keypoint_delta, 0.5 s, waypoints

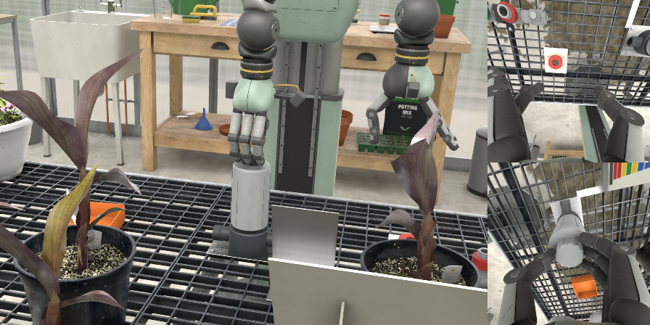R 32 379 1093, 0 100 0, -34 0 -94, 37, tips 0 -27 144, 23 24 146, 0 28 147, -23 23 146. L 314 346 1101, 0 100 0, -97 0 23, 76, tips 0 48 145, 23 -95 135, 0 -46 147, -23 -95 135. Base. Camera 1337, 1 34 94, 100 -4 0

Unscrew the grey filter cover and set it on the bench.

R498499499457499482542499521t500515496i500494499m500486497r500494499 L500501500504499499496499501t500500500i500496496m500500500r500496496 B500500500
